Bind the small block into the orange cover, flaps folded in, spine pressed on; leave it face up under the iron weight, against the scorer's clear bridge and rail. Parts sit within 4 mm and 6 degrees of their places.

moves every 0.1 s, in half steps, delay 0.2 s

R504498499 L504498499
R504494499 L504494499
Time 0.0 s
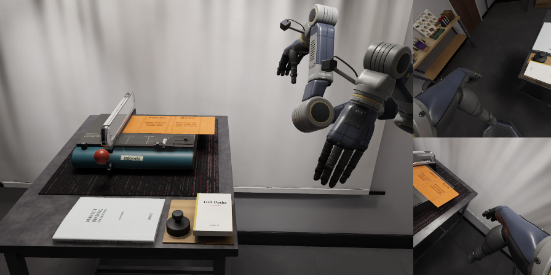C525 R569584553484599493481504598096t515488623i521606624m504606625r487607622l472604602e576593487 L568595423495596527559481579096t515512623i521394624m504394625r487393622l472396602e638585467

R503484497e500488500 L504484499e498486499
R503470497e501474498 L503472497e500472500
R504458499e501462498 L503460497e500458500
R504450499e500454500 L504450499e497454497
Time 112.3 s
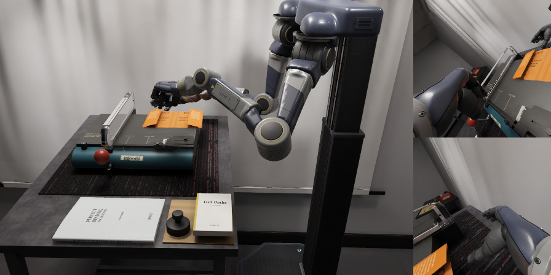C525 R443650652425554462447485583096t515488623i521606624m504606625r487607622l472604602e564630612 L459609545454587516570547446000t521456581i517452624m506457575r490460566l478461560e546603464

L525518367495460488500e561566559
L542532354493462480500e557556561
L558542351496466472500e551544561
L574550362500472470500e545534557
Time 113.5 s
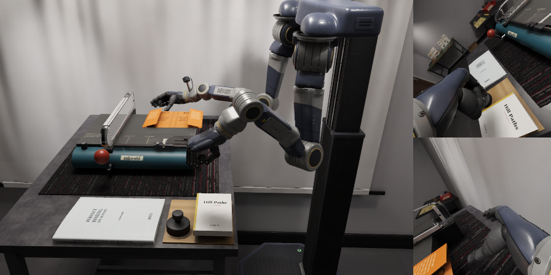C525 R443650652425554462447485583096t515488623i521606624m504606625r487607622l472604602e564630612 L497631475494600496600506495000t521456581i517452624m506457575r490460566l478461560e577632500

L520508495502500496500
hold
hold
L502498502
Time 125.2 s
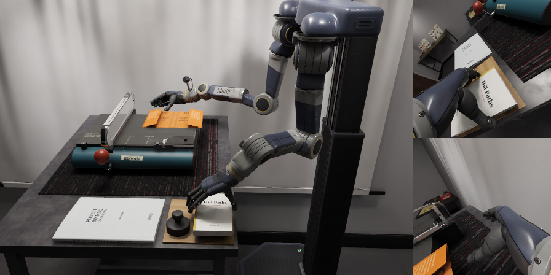C525 R443650652425554462447485583096t515488623i521606624m504606625r487607622l472604602e564630612 L505662473497600500600503497096t515517620i521388620m504386620r488387619l472390599e583632522

Lt500493502i500504501m500500499r500502501l500502501
Lt501480505i500508502m500500499r500503501
Lt501467505i500512503m500503500
Lt501465505i499516505m500506501r500505501
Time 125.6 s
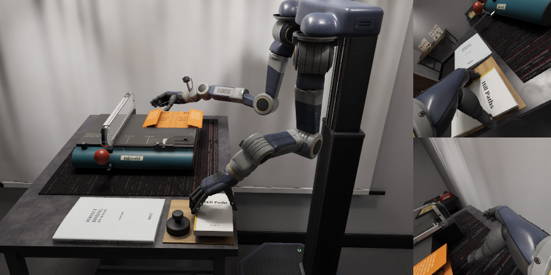C525 R443650652425554462447485583096t515488623i521606624m504606625r487607622l472604602e564630612 L505662473498600500600502497096t515516622i521393623m504394624r488395621l472399604e583632522

Lt500468504i499518505m500507501r500506502
L500500500i500520505r500507502
hold
Li500519505r500506501
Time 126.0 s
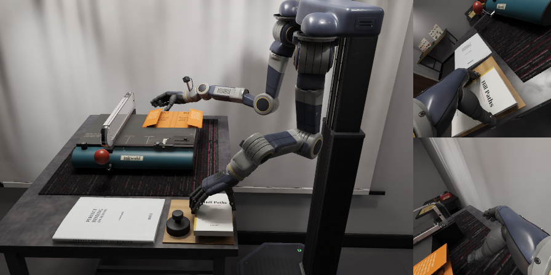C525 R443650652425554462447485583096t515488623i521606624m504606625r487607622l472604602e564630612 L506661473498600500600502497096t515512623i521391623m504393624r487393621l472398603e583632521

hold
hold
hold
hold
hold
Lt499469504r501507502
hold
hold
hold
hold
hold
Lt498469504r500506501
hold
hold
hold
hold
hold
hold
hold
hold
hold
Lt497470504m501507501r501507502
hold
hold
hold
Lr501506501
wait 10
Lt499470504m500507501r500506502
hold
hold
L502470500
L502438504
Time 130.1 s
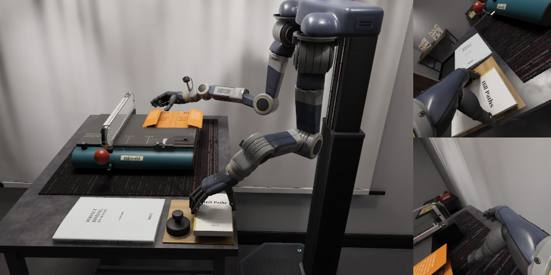C525 R443650652425554462447485583096t515488623i521606624m504606625r487607622l472604602e564630612 L505661473497600500600503497096t514513623i521392623m504394624r488394622l472398603e583632521

L499422522
L498426540
L498452530
L501482510
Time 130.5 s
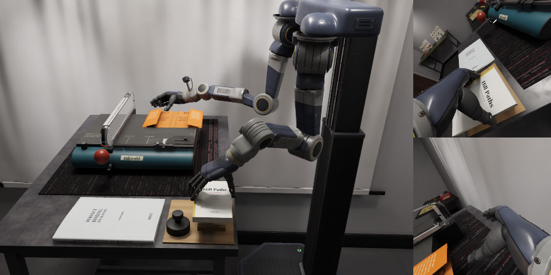C525 R443650652425555462447485583096t515488623i521606624m504606625r487607622l472604602e564630612 L505649476497600500600503497096t514513623i521392623m504394624r488394622l472398603e583633518

hold
hold
hold
hold
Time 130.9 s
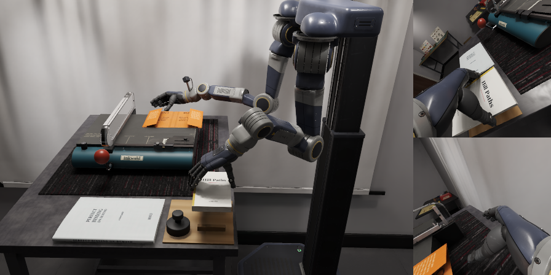C525 R443650652425554462447485583096t515488623i521606624m504606625r487607622l472604602e564630612 L505645478497600500600503497096t514513623i521392623m504394624r488394622l472398603e582633517

hold
L500496502
Lt500471504r500505501
L502498500
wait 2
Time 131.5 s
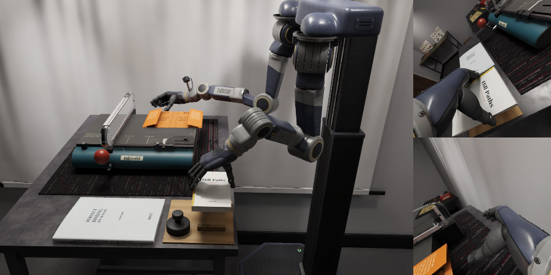C525 R443650652425554462447485583096t515488623i521606624m504606625r487607622l472604602e564630612 L504645478497600500600503497096t514513623i521392623m504394624r488394622l472398603e582633517

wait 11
Lt501471504
hold
hold
L498476542
L491456584
L491450600
